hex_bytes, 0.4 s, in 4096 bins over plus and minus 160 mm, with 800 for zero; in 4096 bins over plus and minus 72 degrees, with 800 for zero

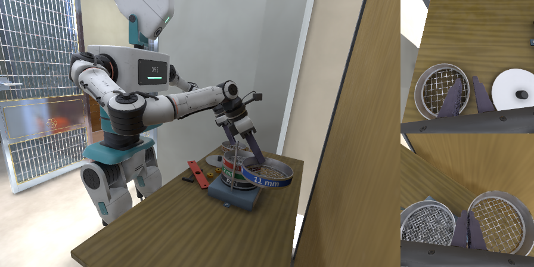R 228 274 641, 56 83 0, 0 0 -100, 4. L 219 382 1109, 47 87 -16, -32 0 -95, 26. Base. Camera 1224, 2 30 95, 100 -7 0

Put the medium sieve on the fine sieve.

85B3367BF85E7FB775FFF800800800800800800CC2800800800
